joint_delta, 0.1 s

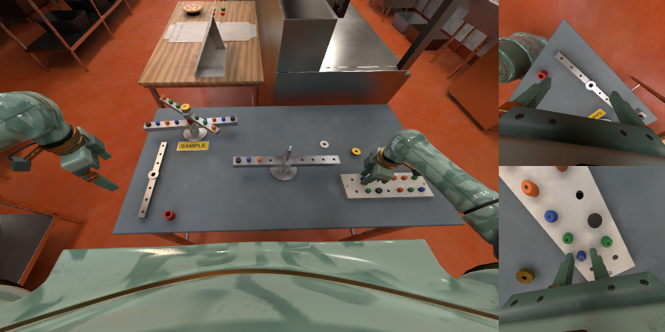R joints 15 54 -24 89 84 -99 -27, 388 -449 29, 0 -1 -100, -94 35 0, 31. L joints 34 77 -40 118 110 -105 9, 353 394 187, 0 -2 -100, 87 50 0, 110. Torso joints 446. Base. Camera 102 -2 617, 51 -1 -86, -3 -100 0

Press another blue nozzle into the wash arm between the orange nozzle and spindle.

R500500499502500499502469 B500500500
